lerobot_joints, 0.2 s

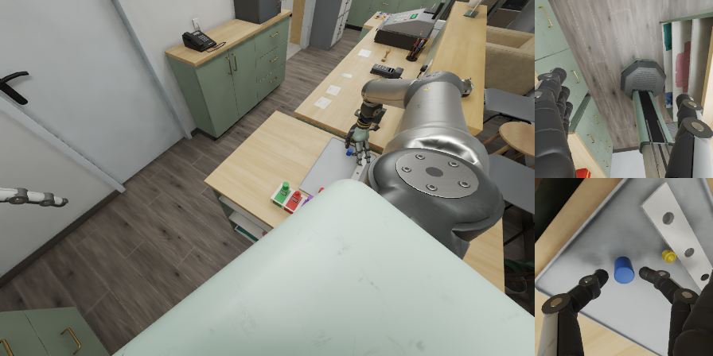R joints 76 76 -117 48 -60 23 -92, 330 -753 900, -7 3 -100, -94 34 7, 37, tips 0 -28 144, 23 102 129, 0 26 147, -23 102 130. L joints 144 40 -132 110 -75 35 -121, 491 268 1254, 0 0 -100, 0 -100 0, 126, tips 0 76 145, 23 -74 147, 0 -74 147, -23 -74 147. Torso joints 865. Base. Head -38 57. Camera 110 -46 1578, 43 -33 -84, -62 -79 0
{"right_j1.pos": 76.0, "right_j2.pos": 76.3, "right_j3.pos": -116.8, "right_j4.pos": 48.3, "right_j5.pos": -60.0, "right_j6.pos": 22.8, "right_j7.pos": -91.9, "right_grip.pos": 29, "right_thumb_x.pos": 0.0, "right_thumb_y.pos": -28.4, "right_thumb_z.pos": 144.5, "right_index_x.pos": 23.0, "right_index_y.pos": 102.2, "right_index_z.pos": 129.5, "right_middle_x.pos": 0.0, "right_middle_y.pos": 26.3, "right_middle_z.pos": 146.6, "right_ring_x.pos": -23.0, "right_ring_y.pos": 102.2, "right_ring_z.pos": 129.5, "left_j1.pos": 144.1, "left_j2.pos": 40.4, "left_j3.pos": -132.5, "left_j4.pos": 109.8, "left_j5.pos": -74.5, "left_j6.pos": 35.3, "left_j7.pos": -120.9, "left_grip.pos": 100, "left_thumb_x.pos": 0.0, "left_thumb_y.pos": 75.7, "left_thumb_z.pos": 144.9, "left_index_x.pos": 23.0, "left_index_y.pos": -74.0, "left_index_z.pos": 146.6, "left_middle_x.pos": 0.0, "left_middle_y.pos": -74.0, "left_middle_z.pos": 146.6, "left_ring_x.pos": -23.0, "left_ring_y.pos": -74.0, "left_ring_z.pos": 146.6, "t1.pos": 865.1, "forward.pos": 0.0, "left.pos": 0.0, "turn_left.pos": 0.0, "pan.pos": -38.0, "tilt.pos": 57.0}

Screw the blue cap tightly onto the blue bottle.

{"right_j1.pos": 75.5, "right_j2.pos": 76.2, "right_j3.pos": -116.7, "right_j4.pos": 48.2, "right_j5.pos": -59.4, "right_j6.pos": 22.9, "right_j7.pos": -91.6, "right_grip.pos": 29, "right_thumb_x.pos": 0.0, "right_thumb_y.pos": -29.0, "right_thumb_z.pos": 144.4, "right_index_x.pos": 23.0, "right_index_y.pos": 101.7, "right_index_z.pos": 129.7, "right_middle_x.pos": 0.0, "right_middle_y.pos": 27.2, "right_middle_z.pos": 146.2, "right_ring_x.pos": -23.0, "right_ring_y.pos": 102.5, "right_ring_z.pos": 129.7, "left_j1.pos": 144.1, "left_j2.pos": 40.4, "left_j3.pos": -132.5, "left_j4.pos": 109.9, "left_j5.pos": -74.5, "left_j6.pos": 35.3, "left_j7.pos": -120.8, "left_grip.pos": 100, "left_thumb_x.pos": 0.0, "left_thumb_y.pos": 75.7, "left_thumb_z.pos": 144.9, "left_index_x.pos": 23.0, "left_index_y.pos": -74.0, "left_index_z.pos": 146.6, "left_middle_x.pos": 0.0, "left_middle_y.pos": -74.0, "left_middle_z.pos": 146.6, "left_ring_x.pos": -23.0, "left_ring_y.pos": -74.0, "left_ring_z.pos": 146.6, "t1.pos": 865.1, "forward.pos": 0.1, "left.pos": 0.1, "turn_left.pos": 0.0, "pan.pos": -38.0, "tilt.pos": 57.0}
